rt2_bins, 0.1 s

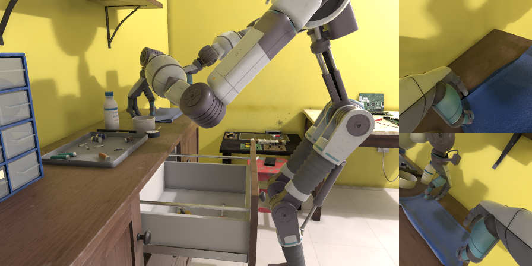R 592 -277 316, 22 5 -97, 93 27 23, 61, tips 21 18 153, 30 99 155, 5 98 154. L 689 -48 253, -26 3 -97, -96 10 26, 44, tips 21 -26 153, 30 -90 154, 5 -91 155. Camera 233 1221 520, 16 -95 -26, -99 -16 -1

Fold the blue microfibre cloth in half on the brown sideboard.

0 134 130 129 127 137 140 125 128 128 128 128 128 128 128 128 128 128 128 128 128 128 128 154 128 128 128 128 128 128 128 128 128
